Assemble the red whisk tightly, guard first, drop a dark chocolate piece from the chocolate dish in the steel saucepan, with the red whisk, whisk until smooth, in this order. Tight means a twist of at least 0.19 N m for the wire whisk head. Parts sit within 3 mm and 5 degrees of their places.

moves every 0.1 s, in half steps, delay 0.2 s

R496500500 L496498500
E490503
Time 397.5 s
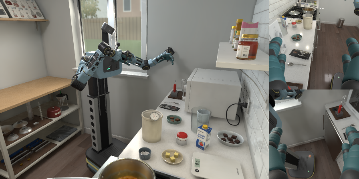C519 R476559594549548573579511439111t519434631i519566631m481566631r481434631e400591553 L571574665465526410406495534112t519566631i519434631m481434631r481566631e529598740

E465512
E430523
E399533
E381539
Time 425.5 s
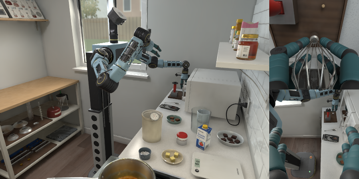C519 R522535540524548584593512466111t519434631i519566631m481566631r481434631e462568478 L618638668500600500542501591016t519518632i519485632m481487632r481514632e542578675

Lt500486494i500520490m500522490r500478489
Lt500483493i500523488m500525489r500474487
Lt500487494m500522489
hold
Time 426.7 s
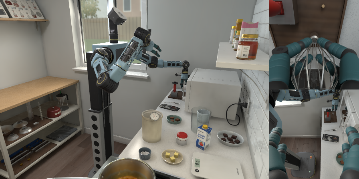C519 R522535540524548584593512466111t519434631i519566631m481566631r481434631e462567478 L618638668500600499542501591008t519513630i519489630m481491630r481511631e541578676

Li500525487m500526485r500473485
L496492499t500485493i500526486m500527484r500472484
L496478499503498501500i500526485
L494458500503494501500t499484493m500528483r500472483
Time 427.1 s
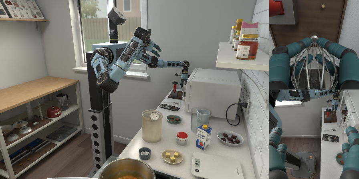C519 R522535540524548584593512466111t519434631i519566631m481566631r481434631e462567478 L618638668500600499542501591007t519513629i519489630m481491630r481510631e541578676

L491432499503482501500r500471483
L489410497502470499500i500527485m500528482r500470482
L486384496502456499500
L483366493500444500500e507466521
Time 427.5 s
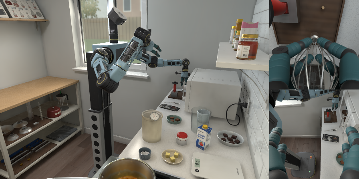C519 R522535541524548584593512466111t519434631i519566631m481566631r481434631e462567478 L617628668500600501533499594007t519512629i519489630m481492630r481510631e541577678

L478352490500430500500e509450529
L467354487500420500500e506440538
L448370483500410500500e493438552
L430398476498404501500e480440563
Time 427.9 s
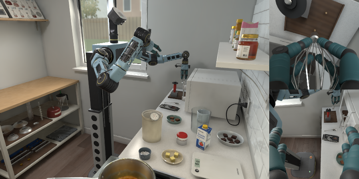C519 R522536541524548584593512466111t519434631i519566631m481566631r481434631e462567478 L615609667501600501503499600007t519512629i519489630m481492630r481510631e542571683

L411440471498408501500e463452570
L404476468497418503500e457466564
L408500468497432503500
L422508472497448503500
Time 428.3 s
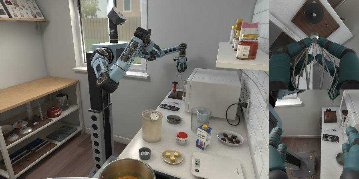C519 R522535541524548584593512466111t519434631i519566631m481566631r481434631e462568478 L602597662501600502452499588007t519512629i519489630m481492630r481510631e537563694

L448508483499466503500
Li501527485m501529481r501471482
hold
L493500498
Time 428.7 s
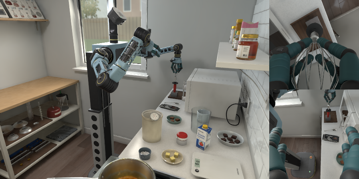C519 R522535541524548584593512466111t519434631i519566631m481566631r481434631e462567478 L595598660500600501437499577007t519513629i519489630m481492630r481510631e532561699

hold
hold
hold
L501500502
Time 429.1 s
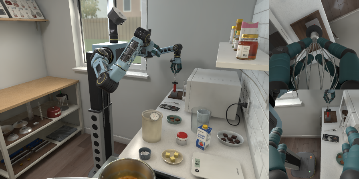C519 R522535541524548584593512466111t519434631i519566631m481566631r481434631e462567478 L595598659500600501436499577007t519513629i519489630m481492630r481510631e532561699

L505502503
L505508503
L503510501
L498514501
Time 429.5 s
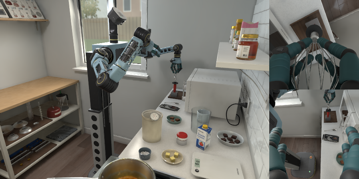C519 R522535541524548584593512466111t519434631i519566631m481566631r481434631e462567478 L595599660500600501436499577007t519513629i519489630m481492630r481510631e532561699

L496514501
L496512501
L496508499i501526485m501529480r501470481
L497506499
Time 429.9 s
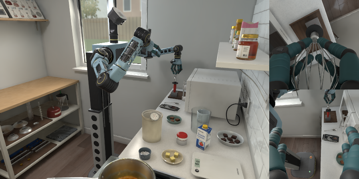C519 R522535541524548584593512466111t519434631i519566631m481566631r481434631e462567478 L595601660500600501436499577007t519513629i519489630m481492630r481510631e532561699

L497506499
L497506499
L496506501
L496498501500500500500
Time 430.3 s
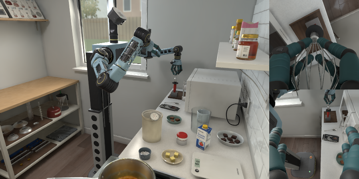C519 R522535540524548584593512466111t519434631i519566631m481566631r481434631e462567478 L596602660500600501436499577007t519513629i519489630m481492630r481510631e531562699

Li501526485m501529480r501471481
Li501526485m501529480r501471481
Li501526486m501529480r501470481
hold
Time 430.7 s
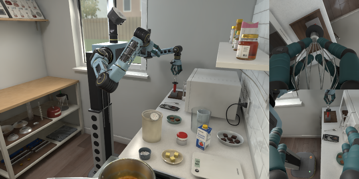C519 R522536540524548584593512466111t519434631i519566631m481566631r481434631e462567478 L596602660500600501436500577007t519513629i519489630m481492630r481510631e531562699

hold
L490498501500516500500
L487498500501536502500i501526486m501529480r501470481
L487498500501574502500i501526486m501529480r501470481
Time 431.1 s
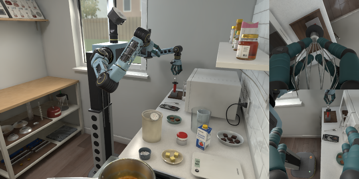C519 R522535541524548584593512466111t519434631i519566631m481566631r481434631e462567478 L596602660500600501437500578007t519512629i519489630m481492630r481510631e531561699

L491498499499608503500i501526485m501529480r501471481
L494498500499636504500i501526485m501530479r501471481
L494498500501648504500i501526485m501530479r501471481
L494498502501652504500i501526485m501529479r501471481
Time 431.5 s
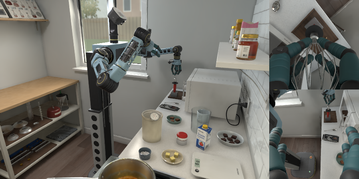C519 R522535541524548584593512466111t519434631i519566631m481566631r481434631e462567478 L595602660501600500490500599007t519512629i519489630m481492630r481510631e530560700

L494498502501654504500i501526485m501529479r501471481
L494498502501654504500i501526485m501530479r501471481
L494498502501654502500i501526485m501530479r501471481
L494498502503654501500i502526485m501529479r501471481
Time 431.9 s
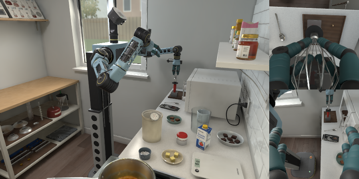C519 R522535540524548584593512466111t519434631i519566631m481566631r481434631e462567478 L595602659500600500565500576007t519512629i519489630m481492630r481510631e530559701

L494498502503654501500i502526485m501529479r501470481
L494498502503656501500i502526486m501529480r501471481
L497498503503656501500t499485494i502526486m501529480r502470481
L497498503503656501500i502526486m501529480r502470481
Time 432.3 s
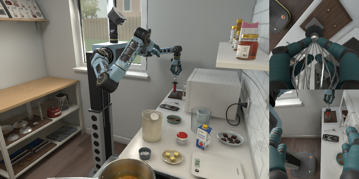C519 R522535540524548584593512466111t519434631i519566631m481566631r481434631e462567478 L594602659500600499600500503007t519513629i519489630m481492630r481510631e530558701

L497498503502654499500i502526486m501529480r502470481
L496498501502654499500i502526486m502529480r502470481
L498498501502654499500i502526486m502529480r502470481
L498498501502654499500i502526486m502529480r502470481
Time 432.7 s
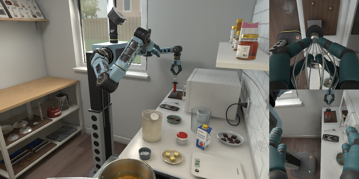C519 R522535540524548584593512466111t519434631i519566631m481566631r481434631e462567478 L594602660499600500571501429007t519513630i519489630m481492630r481510631e531557701

L498498501499654498500i502526486m502529480r502470481
L498498501499654498500i502526486m502529480r502470481
L498498501499656498500i502526486m502529480r502470481
L498498501499656498500i502526486m502529479r502470481
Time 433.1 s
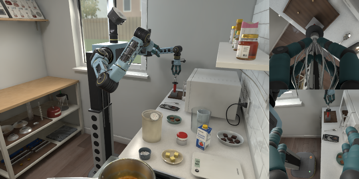C519 R522535541524548584593512466111t519434631i519566631m481566631r481434631e462567478 L594602660499600500507500400007t519513630i519489630m481492630r481510631e531557701

L497498499500656500500i502526486m502529479r502470481
L497498499498654501500i502526486m502529479r502470481
L497498499498654501500i502526486m502529479r502470481
L497498499498654501500t498485493i502526486m502529479r502471481
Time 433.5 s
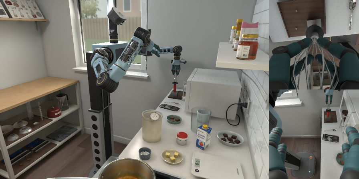C519 R522535541524548584593512466111t519434631i519566631m481566631r481434631e462567478 L594602660499600501424500435007t519513630i519489630m481492629r481510631e531556701

L495498497498656501500i502526486m502529479r502471481
L495498497498656501500i502526486m502530479r502471481
L495498497498648501500i502526486m502530479r502471481
L496498499499608503500i502526486m502530479r502471481
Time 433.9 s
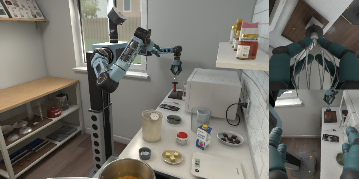C519 R522535541524548584593512466111t519434631i519566631m481566631r481434631e462567478 L595602660500600501400500501007t519513630i519489630m481492630r481510630e531556701

L496498499499564503500i502526486m502530479r502471481
Li502526486m502530479r502471481
Li502526486m502530479r502471481
Li502526486m502530479r502471481
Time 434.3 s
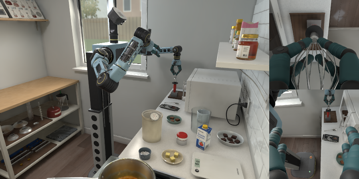C519 R522535541524548584593512466111t519434631i519566631m481566631r481434631e462567478 L595602660501600501411500546007t519513630i519489630m481492630r481510631e530555701

Li502526486m502530479r502471481
Lt499489495i502520490m502524485r502477487
L496496499499498503500t500496498i501507497m501509496r501492496
L496494499499494503500t500501500i500499500m500499500r500501500
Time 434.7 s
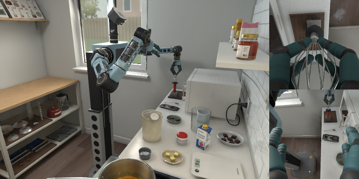C519 R522535541524548584593512466111t519434631i519566631m481566631r481434631e462567478 L595602660501600501412500547007t519513630i519489630m481492630r481510631e530555702

L496494499499490503500t500503500i500497500m500497500r500503500
L496496499500484500500t500505500i500496500m500496500r500504500
L496496499500470500500t499512501i500488500m500486500r500514500
L496498499500452500500t499514501i500487500m500484500r500515499
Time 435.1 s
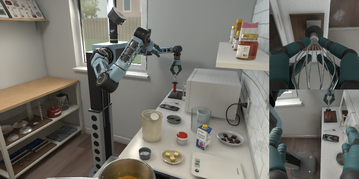C519 R522535541524548584593512466111t519434631i519566631m481566631r481434631e462567478 L594602660500600501409500542017t519517630i519484631m481487631r481515631e531555701

L496498499500418500500t499509501i500488500m500485500
L497500499500388500500t500501500i500496500m500495500r500504500
L498498501499366498500r500499500
L498498501499356498500i500502500m500503500
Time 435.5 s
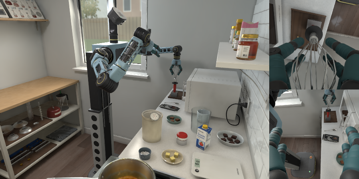C519 R522535540524548584593512466111t519434631i519566631m481566631r481434631e462567478 L594602660500600501400500500038t518527631i519473631m481472631r481527631e531556701

L498498501499352498500
L497500499500352500500
L497500499500350500500
L496500499502350499500
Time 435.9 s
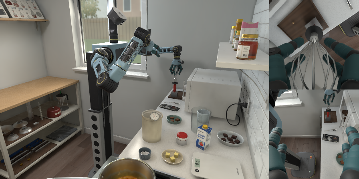C519 R522535541524548584593512466111t519434631i519566631m481566631r481434631e462567478 L594602660500600500429500430035t519526631i519474631m481475631r481525631e531556701

L496498501502350499500
L496498501501350497500
L498498501501350497500
L497500499499350498500
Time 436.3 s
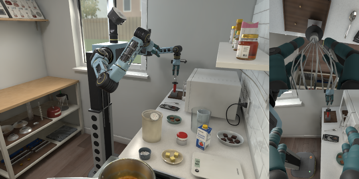C519 R522535540524548584593512466111t519434631i519566631m481566631r481434631e462567478 L594602660500600501501501400035t519526631i519475631m481475631r481525631e531557701

L497500499500350500500
L496500499500350500500
L496498499500350500500
L496498501502350499500
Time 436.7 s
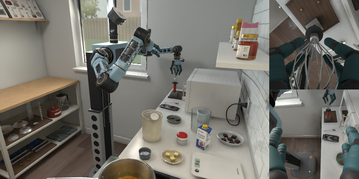C519 R522535541524548584593512466111t519434631i519566631m481566631r481434631e462567478 L594602660500600500565501424035t519526631i519475631m481475631r481525631e531557701

L498498501502350499500
L498500501502350499500
L497500499499350498500
L497498499499350498500
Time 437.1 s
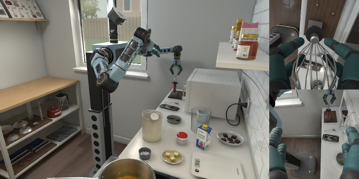C519 R522535541524548584593512466111t519434631i519566631m481566631r481434631e462567478 L594602660499600501600501493035t519526631i519475631m481475631r481525631e531558701

L496498499499350498500
L496498501500350500500
L496500501500350500500
L498500501500350500500
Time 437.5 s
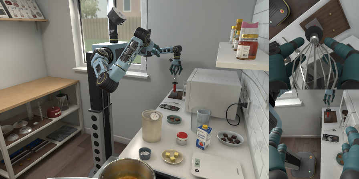C519 R522535541524548584593512466111t519434631i519566631m481566631r481434631e462567478 L594602660500600500574500567035t519526631i519475631m481475631r481525631e531558701

L497500499500350500500e504516492
L497498499500350500500
L496500499500352500500
L496498501502358499500
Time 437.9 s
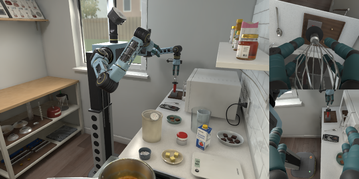C519 R522535541524548584593512466111t519434631i519566631m481566631r481434631e462567478 L594602660500600500504500600035t519526631i519475631m481475631r481525631e531560700

L498498501502394499500
hold
hold
hold
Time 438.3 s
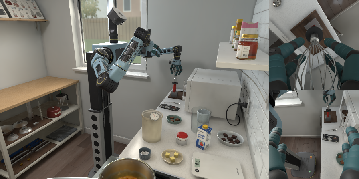C519 R522535541524548584593512466111t519434631i519566631m481566631r481434631e462567478 L594602660500600501445499583035t519526631i519475631m481475631r481525631e531561700

hold
hold
L496502501499502498500t500496500i500505500m500504500r500496500
L498504501499504498500
